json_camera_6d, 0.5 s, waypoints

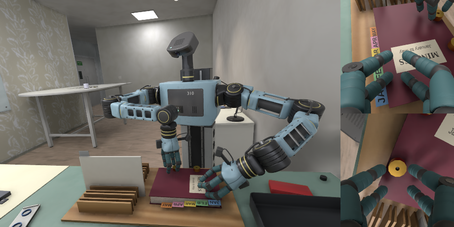R 4 217 664, 6 97 25, 27 22 -94, 30, tips 19 -23 131, 19 23 131, -19 23 131, -19 -23 131. L 117 239 529, -69 57 44, 37 -25 90, 12, tips 18 14 131, 19 -14 131, -19 -14 131, -19 14 131. Base. Camera 438, -6 -97 -24
{"right": {"position": [0.004, 0.217, 0.664], "rotation": [0.960, -0.128, 0.251, 0.274, 0.220, -0.936], "gripper": 0.030, "thumb": [0.019, -0.023, 0.131], "index": [0.019, 0.023, 0.131], "middle": [-0.019, 0.023, 0.131], "ring": [-0.019, -0.023, 0.131]}, "left": {"position": [0.117, 0.239, 0.529], "rotation": [-0.623, -0.781, 0.036, 0.367, -0.252, 0.895], "gripper": 0.012, "thumb": [0.018, 0.014, 0.131], "index": [0.019, -0.014, 0.131], "middle": [-0.019, -0.014, 0.131], "ring": [-0.019, 0.014, 0.131]}, "base": [0.000, 0.000, 0.000]}

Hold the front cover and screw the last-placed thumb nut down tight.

{"right": {"position": [0.004, 0.226, 0.665], "rotation": [0.960, -0.127, 0.250, 0.273, 0.221, -0.936], "gripper": 0.031, "thumb": [0.019, -0.023, 0.131], "index": [0.019, 0.024, 0.131], "middle": [-0.019, 0.024, 0.131], "ring": [-0.019, -0.024, 0.131]}, "left": {"position": [0.117, 0.241, 0.530], "rotation": [-0.625, -0.780, 0.035, 0.367, -0.254, 0.895], "gripper": 0.012, "thumb": [0.018, 0.015, 0.131], "index": [0.019, -0.014, 0.131], "middle": [-0.019, -0.015, 0.131], "ring": [-0.019, 0.014, 0.131]}, "base": [0.000, 0.000, 0.000]}
